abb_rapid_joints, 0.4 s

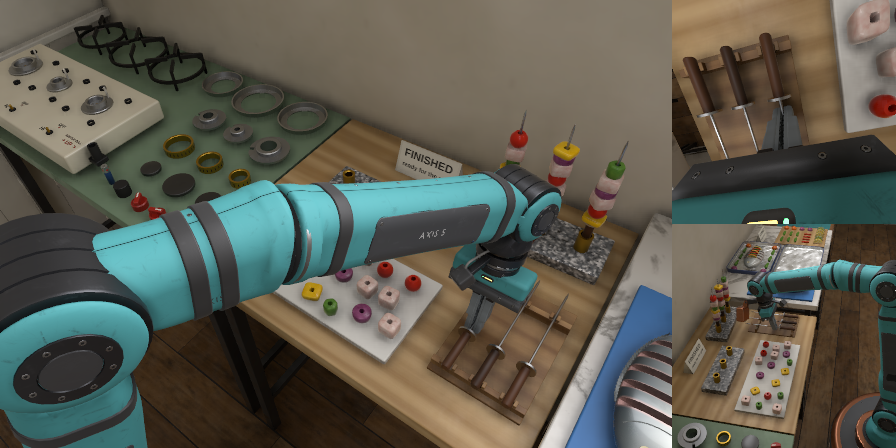R joints 26 8 105 -5 81 -20, 590 -282 29, -26 2 -97, 9 100 0, 3. Camera 120 -371 737, 55 41 -73, 54 -84 -6
MoveAbsJ [26.0,8.1,105.1,-5.4,80.7,-19.5], vmax, fine, tool0;
g_MoveTo 2.8;

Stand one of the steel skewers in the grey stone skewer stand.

MoveAbsJ [21.3,0.8,105.8,0.1,71.4,-8.2], vmax, fine, tool0;
g_MoveTo 3.2;
